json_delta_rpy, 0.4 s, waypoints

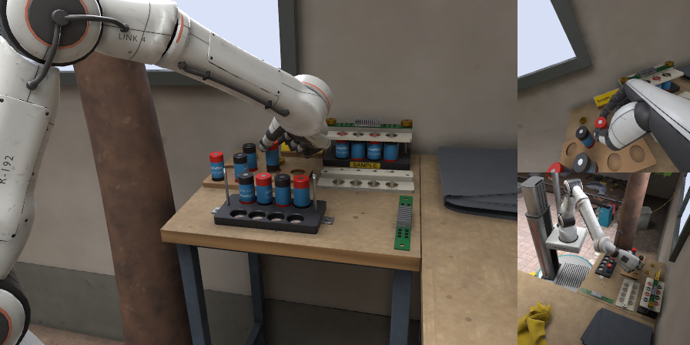R 650 -333 84, 50 59 -64, 75 -66 -1, 12, tips 21 42 176, 22 89 178, 9 62 98, -14 57 87, -29 57 78. Base. Camera -345 -410 438, 91 11 -39, 9 -99 -7

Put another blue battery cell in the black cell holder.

{"arm": {"position": {"x": -26.9, "y": 6.8, "z": 70.2}, "rotation": {"roll": 0.1, "pitch": 0.0, "yaw": -3.0}, "grip": 0.00, "thumb": {"thumb_x": 2.0, "thumb_y": 19.4, "thumb_z": -5.7}, "index": {"index_x": 3.0, "index_y": -17.5, "index_z": -5.8}, "middle": {"middle_x": 0.1, "middle_y": 0.0, "middle_z": -6.0}, "ring": {"ring_x": -0.5, "ring_y": 1.5, "ring_z": -6.2}, "little": {"little_x": -0.7, "little_y": 1.5, "little_z": -4.7}}}
